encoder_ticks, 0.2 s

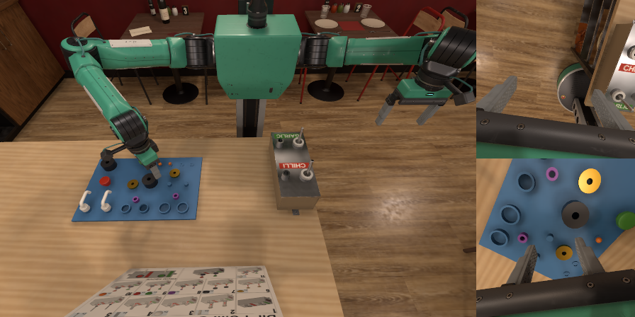R joints 117 63 -120 108 -80 82 -93, 541 -371 126, 0 0 -100, -72 -70 0, 57. L joints 118 67 -91 104 -72 111 -139, 501 400 317, 0 0 -100, 0 -100 0, 110. Torso joints 604. Base. Camera 987 -64 758, -62 -1 -79, -1 100 -1
3383,2766,688,3281,1137,2977,994,57,3393,2807,1015,3235,1226,3313,465,110,604,0,0,2048

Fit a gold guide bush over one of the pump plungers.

3362,2821,681,3251,1105,2975,920,57,3393,2807,1014,3234,1226,3313,465,110,604,0,0,2048
